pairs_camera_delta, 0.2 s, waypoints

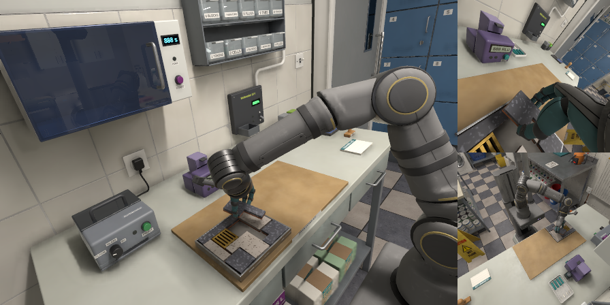R 33 146 663, -3 86 51, 50 -43 75, 45, tips 13 11 105, 18 68 105, 4 68 105. Base. Camera 494, -13 -90 -41

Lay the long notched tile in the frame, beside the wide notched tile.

position x=+1 y=+22 z=-15 rotation rx=-4.1 ry=+13.9 rz=-0.1 grip=-15 thumb thumb_x=+2 thumb_y=+20 thumb_z=-4 index index_x=-1 index_y=-13 index_z=-2 middle middle_x=+0 middle_y=-10 middle_z=-2 | base forward=+0 left=+0 turn_left=-0.1
